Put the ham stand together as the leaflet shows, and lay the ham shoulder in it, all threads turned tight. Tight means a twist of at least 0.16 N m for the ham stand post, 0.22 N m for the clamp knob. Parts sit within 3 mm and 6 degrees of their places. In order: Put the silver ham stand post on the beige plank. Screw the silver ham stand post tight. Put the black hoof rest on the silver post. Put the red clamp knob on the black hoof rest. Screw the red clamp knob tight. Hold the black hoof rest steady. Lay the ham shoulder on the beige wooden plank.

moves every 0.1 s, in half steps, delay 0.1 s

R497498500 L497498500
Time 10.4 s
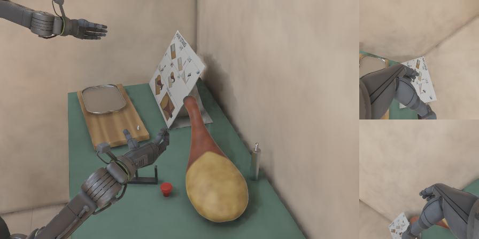C533 R477647461493491599600502507080t513490603i518589604m503590605r489590602l476588586e400700405 L432622586599512500505461408081t513510603i518411604m503411605r489410602l476412586e323604594

L499502496497502500500
L506518484487508502500
R499500498 L518544463468516503500e515518514
L529570433442528504500e523530523
L536590399413538508500e535548532
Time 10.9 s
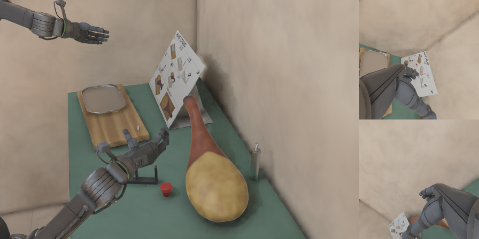C533 R477647461493491599600502507080t513490603i518589604m503590605r489590602l476588586e400700405 L434626582599513493500451413081t513510603i518411604m503410605r489410602l476412586e324606595

L533596364384546509500e542570542
L524584336355548507500e546590544
L513552324328544506500e547610543
L504506336305536508500e544628538
L503460376286524509500e535640529
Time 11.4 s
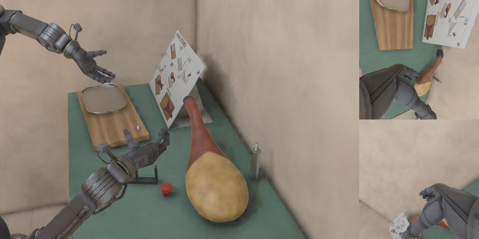C533 R477647461493491599600502507080t513490603i518589604m503590605r489590602l476588586e400700405 L440642550591490459487401496081t513510603i518411604m503410605r490410602l476412586e333621603

Re503500500 L510430441271508513500e527656518
L521428522265490517500e518668504
L531458603264472523500e501684492
L532514666268456529500e484684474
L524584701280444536500e471668459
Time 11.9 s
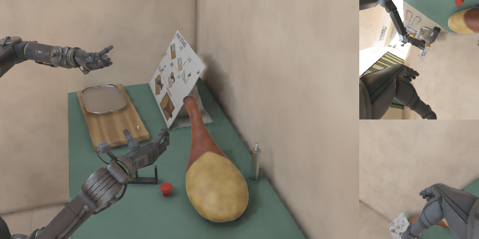C533 R478647461493491599600502507080t513490603i518589604m503590605r489590602l476588586e400700405 L444630550593467514488508599081t513510603i518411604m503410605r490410602l476412586e339651607

L506652702299434542500e461644452
L480700676321430546500e455624446
L454722636345432548500e452604443
L435716592370438548500e454584445
L430688554396446544500e461564452
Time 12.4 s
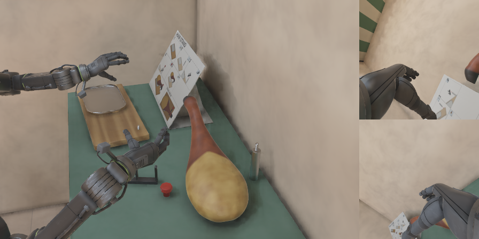C533 R478647461493491599600502507080t513490603i518589604m503590605r489590602l476588586e400700405 L442667589572549549443582502081t513510603i518411604m503410605r490410602l476412586e330681597

L436648528423458537500e472544464
L454598511452472526500
L472552502474484516500
hold
hold
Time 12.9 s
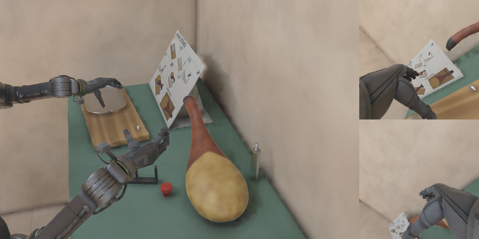C533 R477647461493491599600502507080t513490603i518589604m503590605r489590602l476588586e400700405 L431693593548581533433558454081t513510603i518411604m503410605r490410602l476412586e324691590

L497500500
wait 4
L497498500
hold
hold
hold
R497494500 L497494500
R497486500e500486500 L497486500e498486501
R497472500e500474500 L499472498e499472498
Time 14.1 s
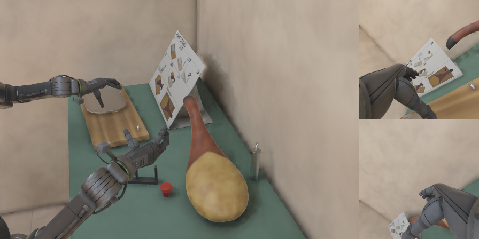C533 R477647461493491599600502507080t513490603i518589604m503590605r489590602l476588586e400700405 L431693593547582533433557453081t513510603i518411604m503410605r490410602l476412586e324691590

R497460500e498458501 L499458498e499458498
R497448500e500450500 L499448498e500450500
R499438498e504444499 L497438500e502444503
R499436498e506442498 L497436500e502444503
R499440498e502444499 L497440500e501446502
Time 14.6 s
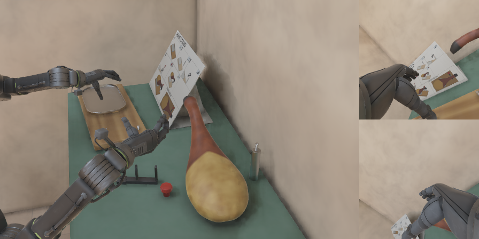C533 R477636461493491599600502507080t513490603i518589604m503590605r489590602l476588586e401691405 L431683593547582533433557453081t513510603i518411604m503410605r490410602l476412586e324682590

R497442500e502446499 L499442498e501446502
R497446500e500448500 L499446498e500448500
R497446500e500448500 L499446498e500448500
R497448500e500448500 L497446500e500448500
R497450500e498450501 L497448500e497448500
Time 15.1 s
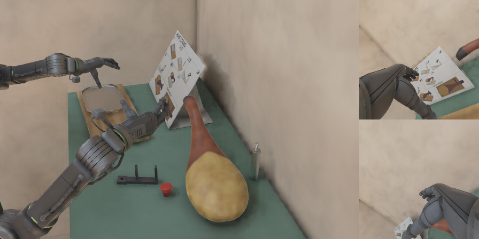C533 R477624461493491599600502507080t513490603i518589604m503590605r489590602l476588586e401679404 L431671593547582533433557453081t513510603i518411604m503410605r490410602l476412586e325671590

R497448500e498450501 L497448500e497448500
R499448498e500448500 L499448498e499448498
R499448498e500448500 L499448498e500448500
R499446498e500448500 L499446498e500448500
R496446498e500448500 L497446500e500446500
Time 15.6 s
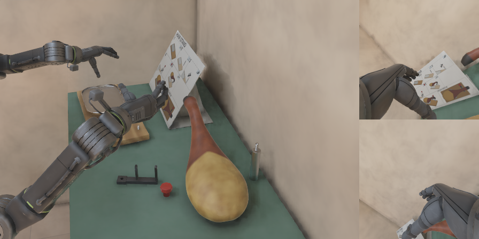C533 R477614461493491599600502507080t513490603i518589604m503590605r489590602l476588586e401668404 L431661593547582533433558453081t513510603i518411604m503410605r490410602l476412586e324659590

R496446498e500448500 L497446500e497448500
R497446500e500448500 L497446500e500448500
R497448500e500448500 L499448498e500448500
R497454500e497450500 L499454498e498450497
R499464498e493458500 L497464500e495456496
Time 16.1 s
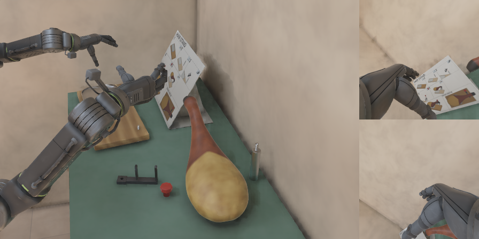C533 R477602461493491599600502507080t513490603i518589604m503590605r489590602l476588586e401657405 L431648593547582533433558453081t513510603i518411604m503410605r490410602l476412586e325648590

R499478498e496472501 L497478500e495470496
Le496486498
R497496500
hold
hold
B502499503
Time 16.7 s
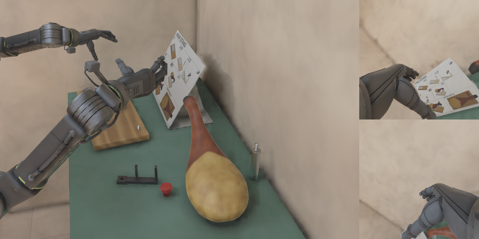C533 R478598461493491599600502507080t513490603i518589604m503590605r489590602l476588586e400651405 L431645593547582533433558453081t513510603i518411604m503410605r490410602l476412586e324642590

B509497510
B519495521
B528492532
B537490541
B544488549
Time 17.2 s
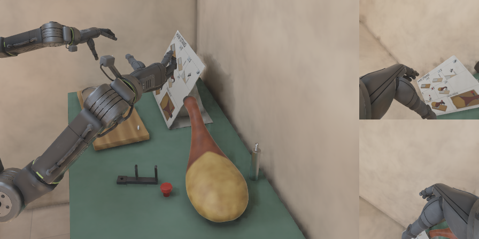C533 R485598468487491599599502513080t513490603i518589604m503590605r489590602l476588586e412651408 L431645598546582536436558449081t513510603i518411604m503410605r490410602l476412586e325642588

B549487556
B553486561
B556486563
B556486563
B553486560
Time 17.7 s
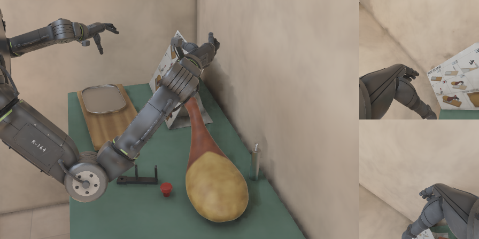C533 R511598499466491594594502534080t513490603i518589604m503590605r489590602l476588586e452651424 L431645614537582544448558437081t513510603i518411604m503410605r490410602l476412586e329642582

B550487556
B545488551
B538490543
B529492533
B520494523
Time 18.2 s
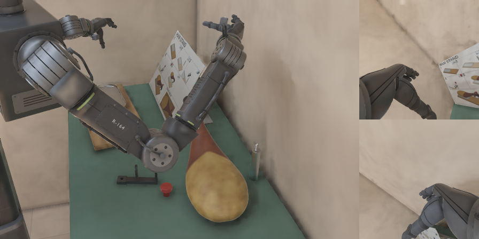C533 R530599533448491585585502552080t513490603i518589604m503590605r489590602l476588586e486651448 L428645630527582551461557428081t513510603i518411604m503410605r490410602l476412586e334642578

B510496512
hold
hold
hold
hold
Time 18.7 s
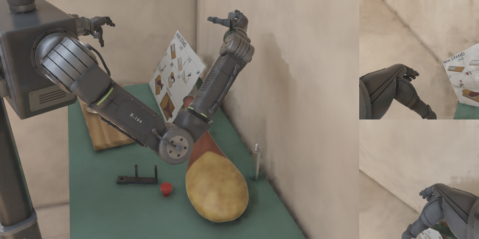C533 R532598540445491583583502556080t513490603i518589604m503590605r489590602l476588586e493651454 L426645632525582552465558426081t513510603i518411604m503410605r490410602l476412586e335642576

R500502497
R485498482493502497500t500506501i500494501m500494500r500494500l500496502
R466496458485504496500t500511501i500489501m500488500r500488500l500491504
R444494432475508493500t500508501i500491501m500488500r500488500
R432494411467510491500t500505500m500495500r500495500
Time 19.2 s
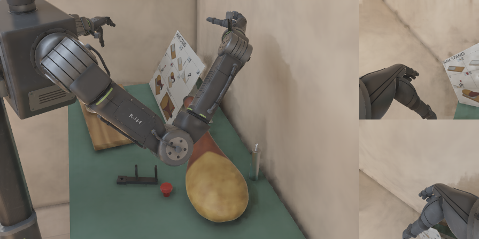C533 R531598539445493583583503555080t513493604i518585605m503587605r490587602l476586587e493651450 L427645633525582552465557426081t513510603i518411604m503410605r490410602l476412586e335642577

R428492399462510488500t500503500i500499500r500498500l500498501
R437492397459510487500t500513501i500494501m500498500r500499500e514458385
R475494402458510488500t500502500i500501500m500499500e526428374
R517496407458510488500t500510500i500496500m500496500e531398368
R556498414458510488500t500496499i500502499m500499500e530376376
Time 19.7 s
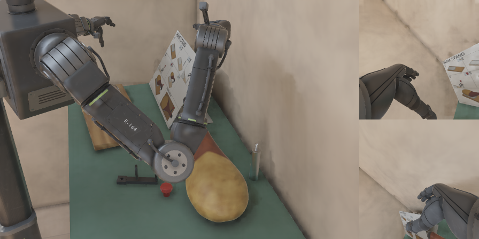C533 R518598519454521586589510545057t513506605i518576606m503577605r490577602l476579590e495645427 L426645633525582552465558426081t513510603i518411604m503410605r490410602l476412586e335642577

R579504422458512488500i500500499e522374396
R580526443458512488500m500501500e514394426
R569556466458512488500t500497500e508432460
R555586491458512488500
R545606508459512487500e510484503
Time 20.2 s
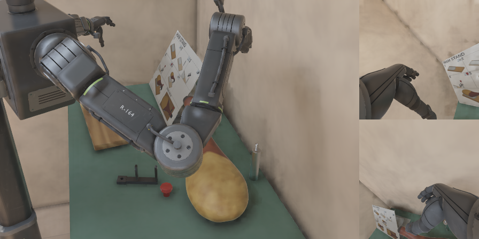C533 R533603504463551578593515534061t513503604i518577605m503576605r490577602l476578590e500623407 L427645633525582552465558426081t513510603i518411604m503410605r490410602l476412586e335642577

R539618517456514487500e513494515
R537622518456514487500e515502524
R535622519456514487500e518504532
R534624520459512487500e519510541
R535624522459512487500e521512547
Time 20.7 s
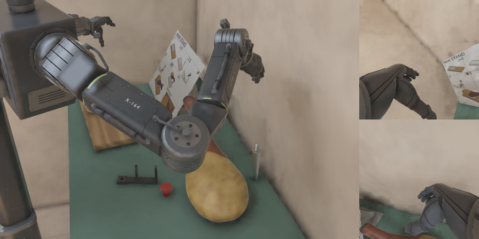C533 R542626506474574563596516521062t513502604i518577605m503577605r490577602l476578590e502621411 L427645633525582552465558426081t513510603i518411604m503410605r490410602l476412586e335642577

R535624522458512486500e520518557
R535624525458512486500e522516563
R535624525458514486500e519524572
R536624523458514486500e515532580
R535624525458512486500
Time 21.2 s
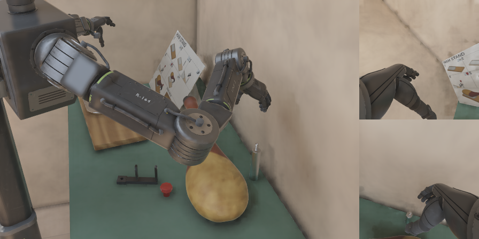C533 R552656510487593536599511507062t513502605i518577605m503577605r490577602l476578590e507624422 L427645633525582552465558426081t513510603i518411604m503410605r490410602l476412586e335642577

R535624525459512487500
R532620524459512487500
R527602520465510488500
R519578516473508490500
R510546510
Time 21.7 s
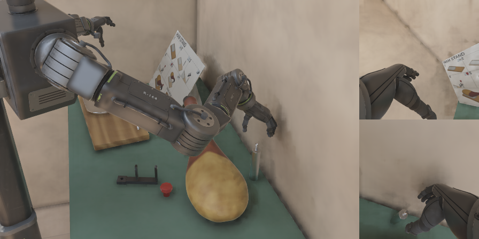C533 R560683513497600507600504496062t513502605i518577605m503577605r490577602l476578590e507633441 L427645633525582552465558426081t513510603i518411604m503410605r490410602l476412586e335642577

R502522506492502496500
hold
hold
hold
hold
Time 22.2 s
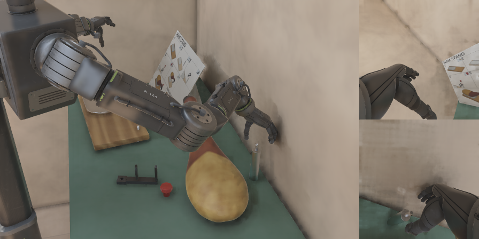C533 R562689515500600500600500494062t513502605i518577605m503577605r490577602l476578590e506635447 L427645633525582552465558426081t513510603i518411604m503410605r490410602l476412586e335642577

hold
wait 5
R496520498t500505500i500494500m500495500r500495500l500493502
R496542498
R496564498t500505500i500494500m500495500r500495500
R499572498t500501500i500499500m500499500r500496500
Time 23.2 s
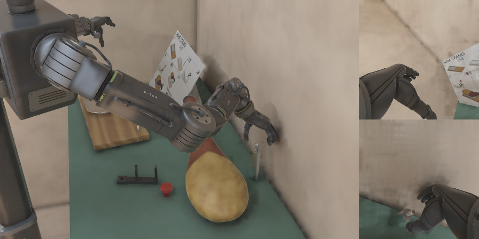C533 R561692515500600500600500494055t513505605i518573605m503573605r490574602l476573592e506636448 L427645633525582552465558426081t513510603i518411604m503410605r490410602l476412586e335642577

R497564500502500499500t500508500i500495500m500498500e487516516
R499546498t500501500i500498500m500498500
R496524498t500505500i500496500
R498510497t500499500i500501500
Rm500499500
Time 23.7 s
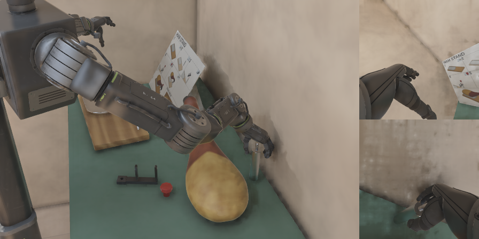C533 R561704515500600500600500494046t513510605i518568605m503570605r490570602l476572592e503639451 L427645633525582552465558426081t513510603i518411604m503410605r490410602l476412586e335642577

hold
hold
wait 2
Rt500505500i500495500m500495500r500495500l500496500 L497506490
L497514482
R499498498i500495500m500495500r500495500 L498520477500502500500
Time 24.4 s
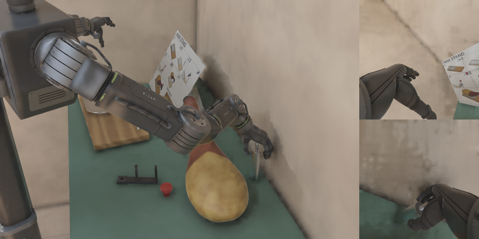C533 R561704515500600500600500494042t513512605i518567605m503567605r490568602l477569592e503640451 L427646632525582552465557426081t513510603i518411604m503410605r490410602l476412586e335642576

R499494498t500504500i500495500m500495500r500495500l500497499 L500522476
R499482498t500504500i500496500m500495500r500495500l500497500 L500530468
R496468501500498500500t500504500i500496500m500495500r500495500l500496500 L499538461498502501500
R487446506500492500500t500504500i500496500m500495500r500495500l500495500 L500544456498504501500
R476428515500484500500t500504500i500496500m500495500r500495500 L499544454
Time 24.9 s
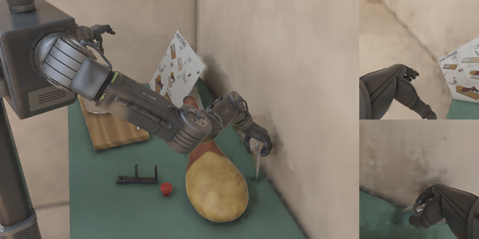C533 R561701515500600500600500494029t513518605i518560605m503559605r490560602l476564592e504639450 L427652626525582551464557426081t513510603i518411604m503410605r490410602l476412586e334646571

R460410523500472500500t500505500i500496500m500499500r500495500l500495500 L499546454498504501500e491516463
R446396531500462500500t500505500i500496500r500495500l500495500 L501546453e491516463
R438388537500456500500t500505500i500496501m500502500r500495500l500495500e524458468 L501546453498504501500
R435386539500452503500t500505500i500496500r500495500l500495500e531440475 L501546453
R436386541500452503500t500505500i500495500r500495500l500495500e537420483 L499546454497504500500
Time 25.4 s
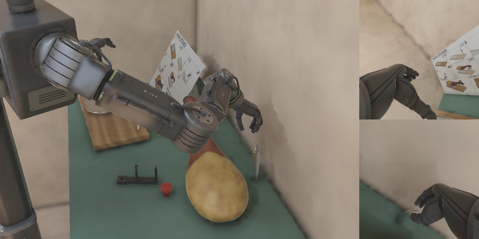C533 R551680521501600501598499518019t513524605i518554606m503558606r490552602l476556592e507633443 L427662616526583550461556427081t513510603i518411604m503410605r490410602l476412586e333650563

R435386539500452503500t500505500i500494500r500495500l500494500e539404489 L499546454
R433388540500452503500t500505500i500495500r500494500l500494500e535398495 L499548454498504501500
R428396541500452503500t500505500i500494500r500494500l501494500e530400504 L501548453
R419418548500452503500t500505500i500494500r500495500l501494500e523410518 L501548453498504501500
R407444556500452500500t500505500i500494500l500495500e514440527 L499546454
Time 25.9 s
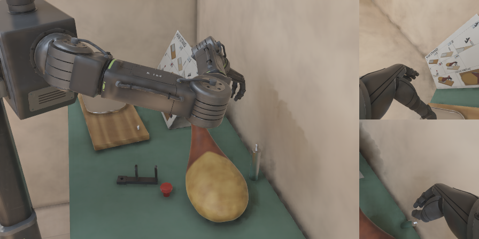C533 R537657530501600500586499551008t513532605i518546606m503559606r490544603l477548592e514614441 L427673606527583549459555427081t513510603i518411604m503410605r490410602l476412586e332653553

R396468564500452500500t500503499i500497499m500498499r500502500l500500499e507468541 L499546454498504501500
R388486570501452502500t500509497i499494498m500495499r500501500l500501500e503490552 L499548454
R383496573500452503500t500503500i500498500m500495500r500499500l500499500 L499548454498504501500
R383498573500452503500t500502500m500496500 L499546454
R383498573501452502500m500496500 L501546453497504500500
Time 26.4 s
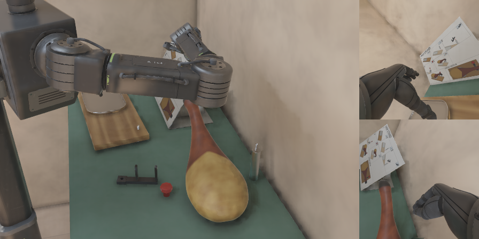C533 R517652543501600500565500576001t512536604i517544606m503555605r490544603l477546592e516607450 L428682597527584548457555428081t513510603i518411604m503410605r490410602l476412586e331655543

R383498573501452502500m500495500 L502546454497504500500
R384500572500452500500m500495500e485502579 L501548453
R386506571500452500500m500495500e480502583 L499548454498504501500
R393522566500454500500m500495500e477510575 L499548454
R401544560501454502500m500495500e469534571 L499546454500504500500
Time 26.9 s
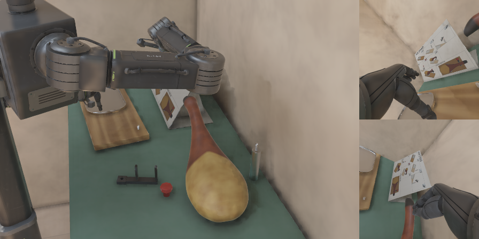C533 R490652560500600499531500595000t512534605i518542606m503548605r490542602l477544592e514608467 L428693586528584546455554428081t513510603i518411604m503410605r490410602l476412586e332657534

R412568555501454502500m500495500 L501546453498504501500
R420588549503452500500t501506498i500497499m500500499 L501546453
R425602546503452500500i500498499 L502546454498504501500
R426606545503452500500 L500544456
R426606545500454500500t501506498i499497499 L501538463
